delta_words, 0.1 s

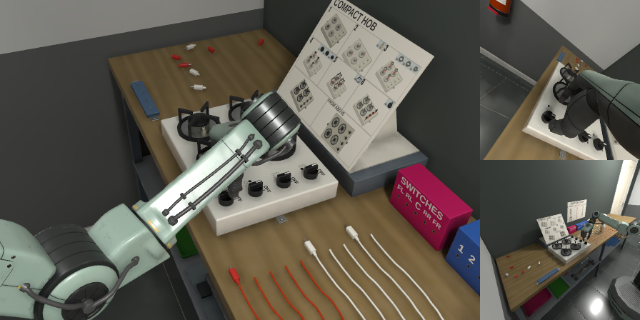R -21 631 698, -3 100 6, -35 -7 94, 30, tips 20 22 149, 19 90 150, 8 52 89, -13 49 80. Base. Camera 1559, 0 64 77, 100 -1 0

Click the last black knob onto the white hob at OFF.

R right 22 up 32 away 13 tipnear 1 open 14t500490500i500510500r500500500
